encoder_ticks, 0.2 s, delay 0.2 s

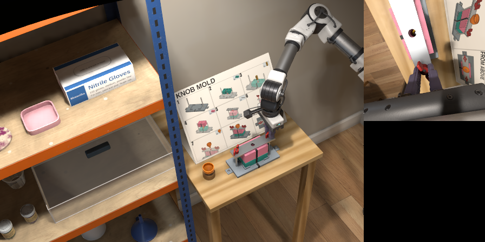R joints 30 117 -91 114 -65 79 39, 623 214 116, -1 0 -100, 67 -74 0, 17. Torso joints 605. Base. Camera 405 1450 1611, 28 -61 -75, -94 -32 -9
2391,3379,1008,3343,1307,2942,2488,17,605,0,0,2048

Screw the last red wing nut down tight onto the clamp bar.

2391,3379,1008,3343,1307,2942,2488,49,605,0,0,2048
